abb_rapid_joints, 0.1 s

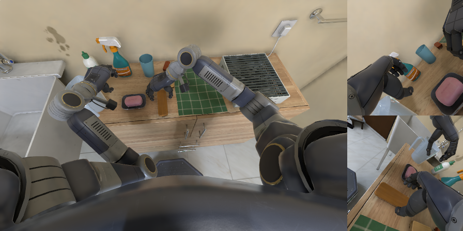R joints 24 53 -68 88 74 -77 -39, 444 21 880, 0 0 -100, -1 100 0, 68, tips 15 5 124, 21 88 126, 4 88 125, -12 89 122, -27 91 109. L joints -55 22 80 125 20 -78 -51, 489 221 953, 48 1 -88, -84 30 -46, 43, tips 15 -18 124, 21 -76 125, 4 -76 125, -12 -77 122, -27 -79 109. Torso joints 555. Base. Head -5 64. Camera 95 -6 1395, 43 -4 -90, -9 -100 0
T_ROB_R: MoveAbsJ [23.7,53.5,-67.7,87.7,73.9,-77.2,-39.2], vmax, fine, tool0;
T_ROB_R: g_MoveTo 67.7;
T_ROB_R: Set_thumb [15.1,5.5,124.4];
T_ROB_R: Set_index [21.0,88.4,125.7];
T_ROB_R: Set_middle [4.0,88.0,125.3];
T_ROB_R: Set_ring [-12.4,89.1,121.7];
T_ROB_R: Set_little [-27.4,90.6,108.7];
T_ROB_L: MoveAbsJ [-55.3,22.3,80.4,124.9,19.7,-78.3,-50.7], vmax, fine, tool0;
T_ROB_L: g_MoveTo 43.4;
T_ROB_L: Set_thumb [15.3,-17.7,124.3];
T_ROB_L: Set_index [21.0,-76.2,125.3];
T_ROB_L: Set_middle [4.1,-76.0,125.0];
T_ROB_L: Set_ring [-12.4,-77.3,121.7];
T_ROB_L: Set_little [-27.3,-79.3,109.4];
Set_torso [555.5];
Set_base [0.0,0.0,0.0];
Set_head [-5.1,64.0];

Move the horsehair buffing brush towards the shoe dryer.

T_ROB_R: MoveAbsJ [23.5,50.2,-69.3,84.7,72.2,-74.7,-43.4], vmax, fine, tool0;
T_ROB_R: g_MoveTo 68.1;
T_ROB_R: Set_thumb [15.2,5.7,124.6];
T_ROB_R: Set_index [21.0,88.6,125.7];
T_ROB_R: Set_middle [4.0,88.2,125.3];
T_ROB_R: Set_ring [-12.5,88.9,121.7];
T_ROB_R: Set_little [-27.3,90.8,108.9];
T_ROB_L: g_MoveTo 43.8;
T_ROB_L: Set_thumb [15.5,-17.4,124.4];
T_ROB_L: Set_index [20.9,-76.7,125.2];
T_ROB_L: Set_middle [4.1,-75.5,125.1];
T_ROB_L: Set_ring [-12.4,-77.1,121.6];
T_ROB_L: Set_little [-27.3,-79.1,109.4];
Set_base [-0.1,-0.2,0.0];
